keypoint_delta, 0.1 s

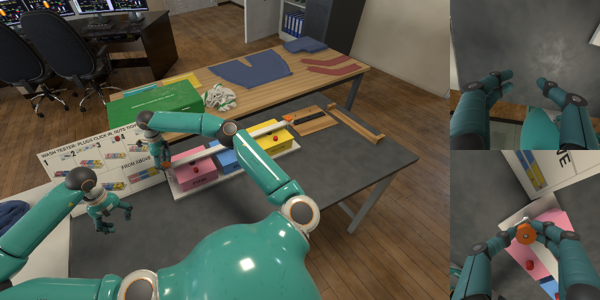R -319 706 633, -1 100 0, 10 1 99, 24, tips 0 -21 145, 12 17 146, -12 22 147. L -419 685 365, 0 100 0, 81 0 58, 38, tips 0 28 146, 12 -27 147, -12 -27 147. Base. Camera 850, -6 71 70, 100 9 0

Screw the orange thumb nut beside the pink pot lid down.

R503500501492500520513500479t500521491i500487495m500479493 L502499500503501503496501498t500500500i500500500
